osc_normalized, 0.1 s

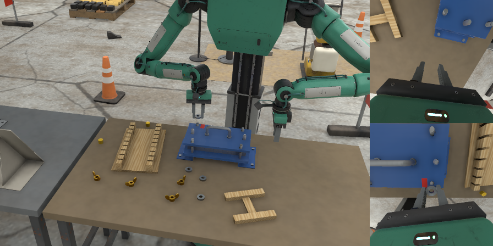R 273 -144 1003, 1 0 -100, 33 -94 0, 27. L 362 219 1031, 0 0 -100, -98 -18 0, 36. Base. Camera 1679 280 1879, -80 -28 -53, -34 94 1

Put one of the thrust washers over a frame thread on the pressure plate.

[0.000, 0.000, -0.031, 0.000, 0.000, 0.000, 1.00, 0.000, 0.000, 0.000, 0.000, 0.000, 0.000, 0.35, 0.000, 0.000, 0.000]
